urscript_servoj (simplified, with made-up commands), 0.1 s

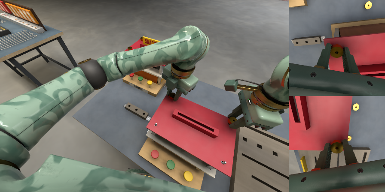R joints 76 62 -64 134 133 -127 -150, 358 -250 235, 0 0 -100, 100 -10 0, 27. L joints 80 1 -69 90 125 -141 -83, 435 -46 226, 0 0 -100, -64 -77 0, 27. Torso joints 317. Base. Camera 147 14 584, 59 12 -80, 19 -98 0
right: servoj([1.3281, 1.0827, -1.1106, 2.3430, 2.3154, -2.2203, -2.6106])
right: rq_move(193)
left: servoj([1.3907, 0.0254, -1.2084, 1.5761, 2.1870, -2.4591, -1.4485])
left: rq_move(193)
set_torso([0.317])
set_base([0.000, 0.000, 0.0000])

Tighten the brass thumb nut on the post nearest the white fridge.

right: servoj([1.3097, 1.0848, -1.1076, 2.3455, 2.2945, -2.2119, -2.6187])
right: rq_move(255)
left: servoj([1.3891, 0.0248, -1.2095, 1.5729, 2.1819, -2.4554, -1.5105])
left: rq_move(255)
set_base([0.000, 0.000, 0.0001])
